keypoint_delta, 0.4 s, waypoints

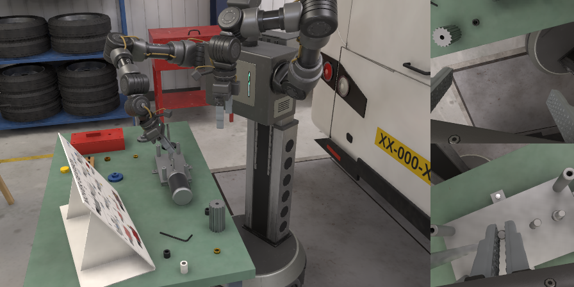R -173 707 1374, 53 85 3, 6 0 -100, 8. L 25 486 1159, 0 100 0, 24 0 97, 110. Base. Camera 1633, 0 45 90, 100 1 0

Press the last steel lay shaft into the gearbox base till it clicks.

R499501499500501492499501508 L500500500 B500500500
